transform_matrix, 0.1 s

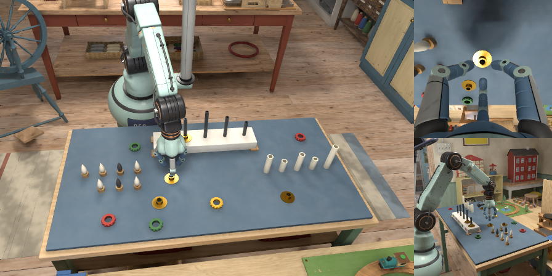R 455 101 78, 0 0 -100, 50 87 0, 38, tips 0 -27 147, 23 13 147, -23 14 147. Base. Camera 1187 59 913, -71 15 -69, 15 99 6
matrix: -0.865 0.501 -0.002 0.455 0.501 0.865 0.001 0.101 0.002 0.000 -1.000 0.078; gripper: 0.038; thumb: 0.000 -0.027 0.147; index: 0.023 0.013 0.147; middle: -0.023 0.014 0.147
base: 0.000 0.000 0.000

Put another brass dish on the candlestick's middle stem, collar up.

matrix: -0.865 0.501 0.008 0.459 0.501 0.865 -0.001 0.100 -0.007 0.003 -1.000 0.067; gripper: 0.037; thumb: 0.000 -0.027 0.146
